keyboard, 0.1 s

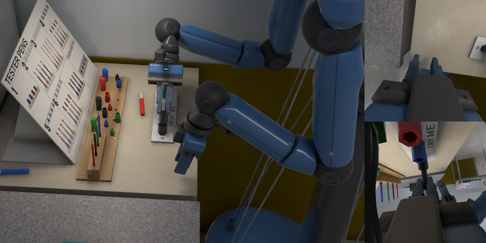R -5 1001 1192, -3 64 -77, 100 1 -3, 13. L 44 1016 1003, -26 97 1, 3 0 100, 30. Base. Camera 1943, 3 66 75, 100 -5 0

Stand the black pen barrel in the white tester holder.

R> f4 x13
